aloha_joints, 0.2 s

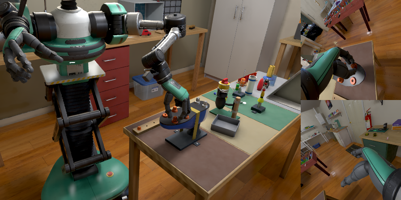R joints 62 64 -35 133 -141 78 -60, 527 -187 409, 63 56 -54, 70 -72 6, 96, tips 15 -12 123, 21 106 124, 4 106 125, -13 107 122, -28 104 102. L joints 103 45 -105 100 57 -83 100, 568 215 171, 0 -1 -100, -77 -64 1, 20, tips 16 -29 124, 23 -64 125, 6 -65 125, -10 -40 66, -21 -39 59. Torso joints 267. Base. Camera 1136 -254 614, -75 47 -46, 51 86 5
[1.801, 0.783, -1.839, 1.747, 0.989, -1.450, 1.743, 0.21, 0.016, -0.029, 0.124, 0.023, -0.064, 0.125, 0.006, -0.065, 0.125, -0.010, -0.040, 0.066, -0.021, -0.039, 0.059, 1.077, 1.123, -0.616, 2.329, -2.459, 1.362, -1.042, 1.00, 0.015, -0.012, 0.123, 0.021, 0.106, 0.124, 0.004, 0.106, 0.125, -0.013, 0.107, 0.122, -0.028, 0.104, 0.102, 0.267, 0.000, 0.000, 0.000]

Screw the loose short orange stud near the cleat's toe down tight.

[1.754, 0.605, -1.794, 1.534, 1.093, -1.728, 2.088, 0.21, 0.016, -0.029, 0.124, 0.023, -0.064, 0.125, 0.006, -0.065, 0.125, -0.010, -0.039, 0.066, -0.022, -0.039, 0.059, 1.075, 1.124, -0.617, 2.328, -2.459, 1.358, -1.042, 1.00, 0.015, -0.012, 0.123, 0.021, 0.106, 0.124, 0.004, 0.106, 0.125, -0.013, 0.107, 0.122, -0.028, 0.104, 0.102, 0.268, 0.000, 0.000, 0.000]
